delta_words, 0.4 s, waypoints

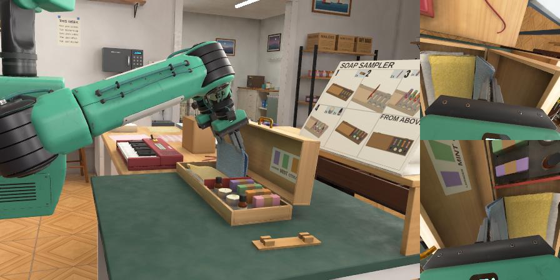R 112 240 1226, 41 90 16, -84 44 -31, 4. L 52 241 1383, 41 90 15, 84 -44 32, 4. Base. Camera 379, 1 17 98, 100 -5 0

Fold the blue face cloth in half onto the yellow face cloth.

R left 15 down 17 near 6 tipaway 0 close 2 L left 15 down 18 near 5 tipaway 0 close 2 B500500500
